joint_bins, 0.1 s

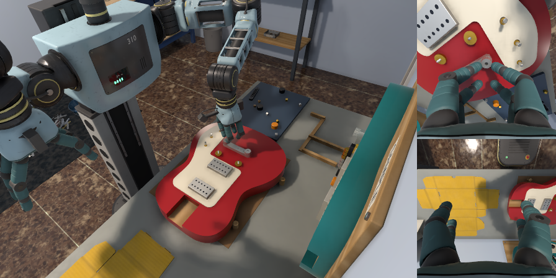R joints 0 109 28 113 -61 107 122, 354 -361 321, 0 0 -100, 0 100 0, 112, tips 19 -66 131, 19 66 131, -19 66 131, -19 -66 131. L joints 97 33 -104 110 -92 81 -136, 428 95 83, 5 7 -100, -84 54 0, 14, tips 19 15 131, 19 -15 131, -19 -15 131, -19 15 131. Torso joints 675. Base. Camera 776 -415 684, -47 53 -71, 80 60 -7

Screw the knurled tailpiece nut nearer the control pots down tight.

128 128 128 128 128 128 128 255 128 128 128 128 128 128 128 128 128 128 128 128 129 128 128 128 132 129 168 33 128 128 128 128 128 128 128 128 128 128 128 128 127 128 128 128
